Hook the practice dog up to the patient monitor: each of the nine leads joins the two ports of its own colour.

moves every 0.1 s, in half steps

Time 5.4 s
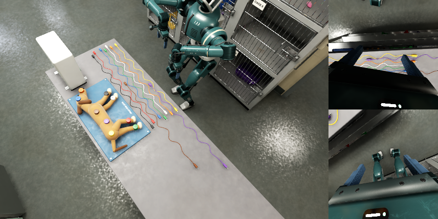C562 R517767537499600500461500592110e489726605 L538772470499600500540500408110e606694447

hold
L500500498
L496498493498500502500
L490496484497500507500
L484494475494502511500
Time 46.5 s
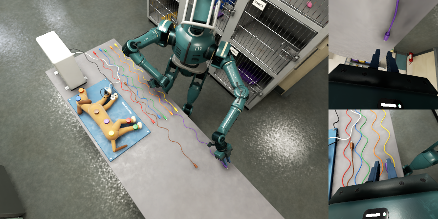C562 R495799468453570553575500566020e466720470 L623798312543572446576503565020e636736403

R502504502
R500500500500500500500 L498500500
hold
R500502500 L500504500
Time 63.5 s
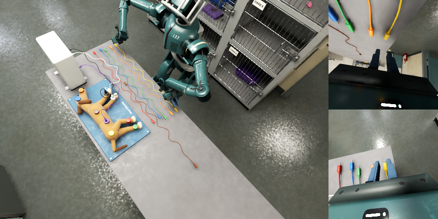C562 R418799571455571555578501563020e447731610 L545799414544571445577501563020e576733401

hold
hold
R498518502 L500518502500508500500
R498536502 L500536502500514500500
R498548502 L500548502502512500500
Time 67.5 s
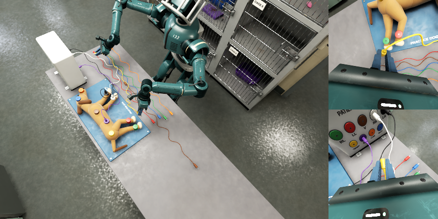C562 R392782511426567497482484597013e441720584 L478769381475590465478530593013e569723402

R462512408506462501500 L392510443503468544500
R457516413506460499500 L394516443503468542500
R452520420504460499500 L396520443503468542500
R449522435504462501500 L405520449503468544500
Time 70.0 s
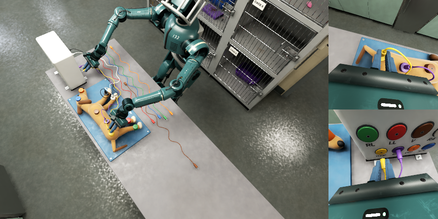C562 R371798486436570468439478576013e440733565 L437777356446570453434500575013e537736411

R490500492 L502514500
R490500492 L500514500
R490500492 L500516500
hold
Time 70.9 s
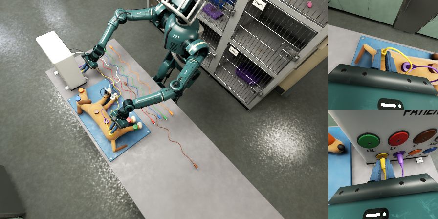C562 R369798483436570468439478576013e440735561 L437781357446570453434500575013e537738411

R483500487 L500534500
R480500484 L500542500
R478500482 L500542500
R478500482 L500550500
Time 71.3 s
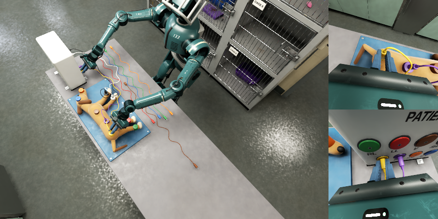C562 R368798482437571469439478576013e441737558 L438782357444567452434500575013e537740411

hold
R478500484 L500548500
R488500490 L500530500
R495500497 L500512500
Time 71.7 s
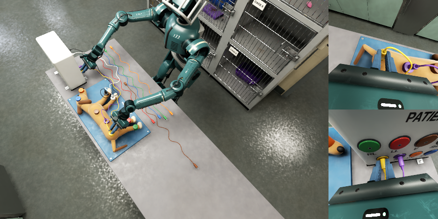C562 R368798482437571469439478576013e441736558 L437782357444567451434500575013e537740411

R498500498 L500508500
L500506500
hold
hold
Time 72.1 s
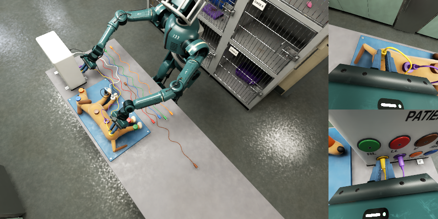C562 R368798482436570469439478576013e441736559 L437782356446569453434500575013e537739411

R500500500 L500500500e494490501
R502500502 L500494500
hold
R503500503
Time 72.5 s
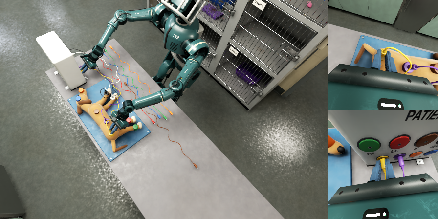C562 R368798482436570468439478576013e441735560 L437782356446570453434500575013e537738411

hold
hold
R500498502500500500500
hold
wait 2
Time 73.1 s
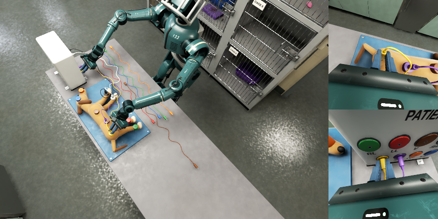C562 R368798482436570468438478576013e441735560 L437782356446570453434500575013e536738411

R500498502500500500510 L500494500500500500510
R500498502500500500507 L500494500500500500507
hold
hold
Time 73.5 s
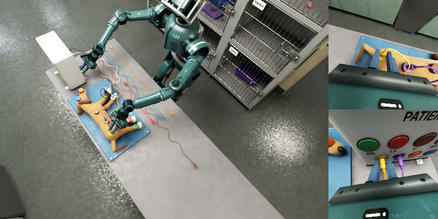C562 R368798483436570468438478576020e441735560 L437781356446570453434500575020e536737411

R504500499 L502502502
R511494504 L508492507
R518486508500504500500 L517480515500502498500
R526472517498512500500 L530468524498508490500
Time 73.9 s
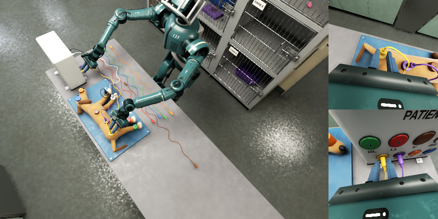C562 R369797483436570468439478576020e440733562 L438780357446570453434500576020e539736410

R533462522498520498500 L540462534497516478500
R531460530496530499500 L551466538499524467500
R527466539494536499500 L557476539497528460500
R519472549494538501500 L563486538497530456500
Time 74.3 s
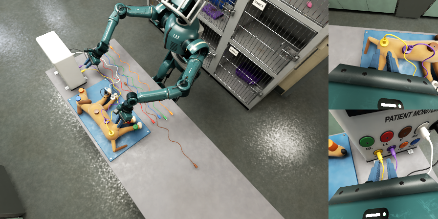C562 R376789490430569480456481588020e440727567 L449773365456580459449515584020e547729406

R510478557494538501500 L565492537497530456500
R503484563494540499500 L569496536499532457500
R498488566494540499500 L571502534499532455500
R497492564494538501500 L571504534499530455500
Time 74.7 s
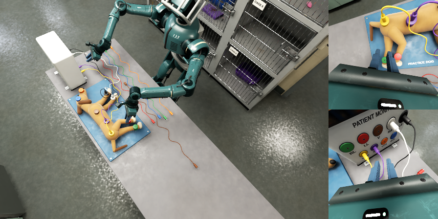C562 R377785501427568495479484597020e440724572 L461771372471589464472528592020e552725405

R496494566496538501500 L570504532497530456500
R496494566496538501500 L570504532497530458500
R494494567494540501500 L570510532497530458500
R495500564494540501500 L568520530499530455500e512488499
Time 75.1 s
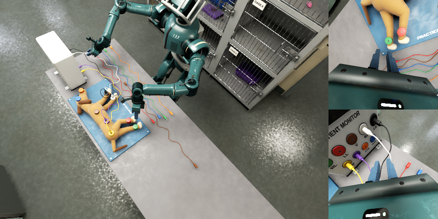C562 R376783516428567515510489599020e440724576 L478773380495594465506535593020e556723404

R495506564494540499500 L565530527499532455500
R497516564494538499500 L556540523497530458500
R499524562494538501500 L549550520497530456500
R500532555494538501500 L543554517497530456500
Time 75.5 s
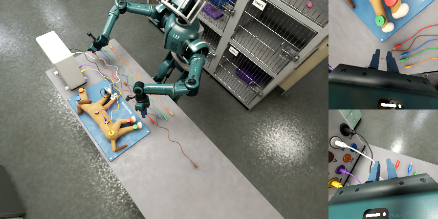C562 R376786530434568532538493592020e440725578 L490781385517591462538530588020e556723404

R499538551494538501500 L538556514497530458500
R500542547494538501500 L537558512497530458500
R501544543494538501500 L537556512497530458500
R502540536494538501500 L533548509497530458500
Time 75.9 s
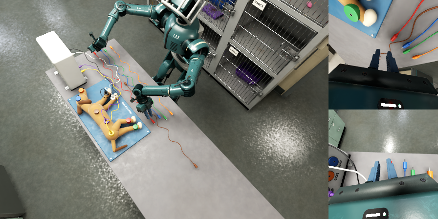C562 R375794539443569544559497580020e439731577 L498792387533583455561518577020e551727405

R502532530494536501500 L526538507498528462500
R502520520496528501500 L515524505498522470500
R501512514498518500500 L511514504498514480500
R501504506498510500500 L504506501500508490500
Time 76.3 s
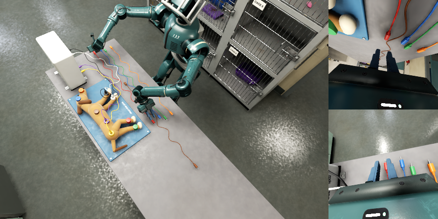C562 R376800545455571555577500564020e439735574 L502799389544571445577501564020e546729406

hold
hold
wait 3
R498500500
hold
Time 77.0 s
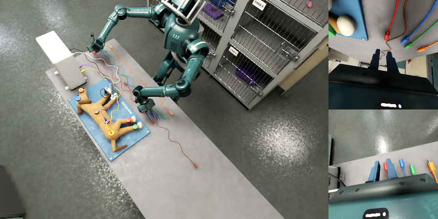C562 R376800545456571555578500562020e439735574 L503799388544571445578500563020e546730406

hold
hold
R500518500 L502518502500498500500
R502536500 L502538502
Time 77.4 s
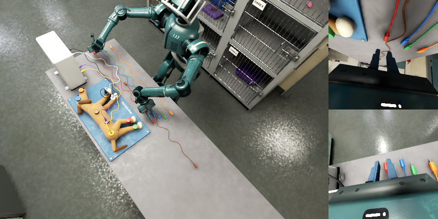C562 R376802545456571555578500562020e439736574 L503802389545571446577500563020e546730406

R502550502 L500550502
R500548502 L500546500
R500542502 L502540500498500500500
R500532500 L500532500
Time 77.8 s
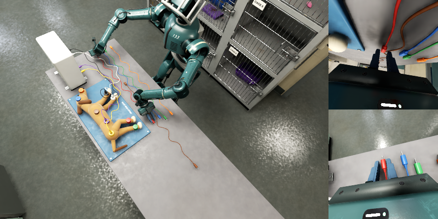C562 R376811546456571555578500562020e439741572 L503810389545571445577500564020e544735407

R500520498 L500522500
R500514500 L500514500
L500506500
hold
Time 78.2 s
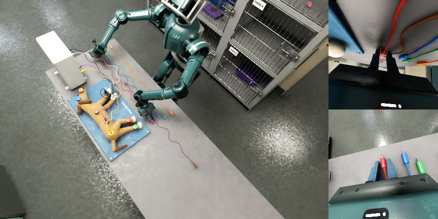C562 R376814545456571555578500562020e439743570 L503813389545570445577501564020e543737408

hold
R500504500502500498480 L500504500502500500480
hold
R500504500500500500500
hold
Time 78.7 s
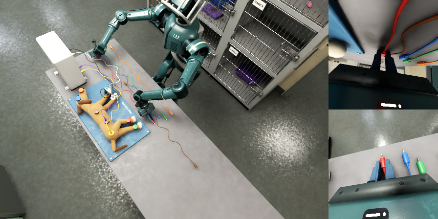C562 R376814545456571555578500562013e439743570 L503813388545571445577501564013e543737408

hold
hold
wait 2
R500496502 L502496502
R500482502500498498500 L500486502500498502500
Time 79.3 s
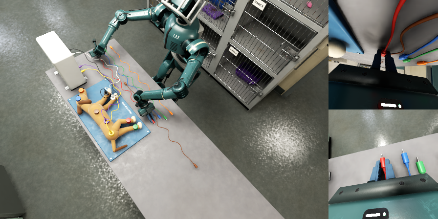C562 R376813545456571555578500562013e439743570 L503813389545571445577500564013e543737408

R498458498502492500500 L498468500500494510500
R499438494502484500500 L497454503502488518500
R497430488504474499500 L495448503504478528500
R495430485506466499500 L493450504504472536500e542466487
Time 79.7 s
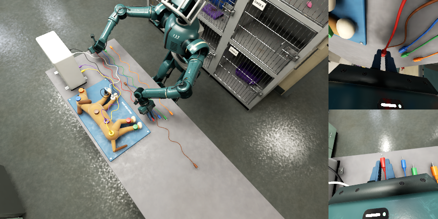C562 R376802544450570551570499571013e439735576 L502804389540577450570509570013e548732405

R494434483506462499500 L490452502504470540500e548472486
R494434481506462499500 L488452503505470542500
R496432480506462499500 L486450503503470542500
R497434478506462499500 L486450503503472542500
